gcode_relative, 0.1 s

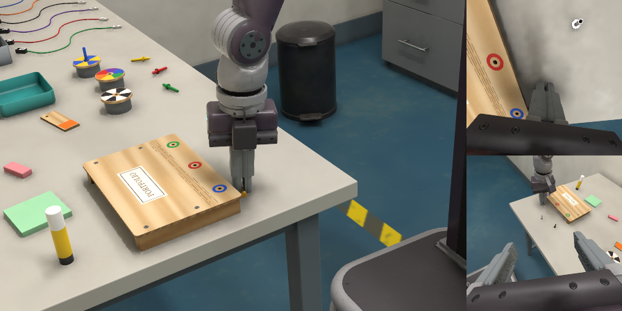R 354 -131 216, 47 66 -58, 88 -40 26, 94. L 539 148 14, 8 -3 -100, -93 35 -8, 4. Camera 867 920 543, -33 -80 -50, -90 43 -9

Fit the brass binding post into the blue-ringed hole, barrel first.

T2 G91 G1 X-0.3 Y-1.1 Z0.0 A0.0 B0.1 C2.5 S4.8
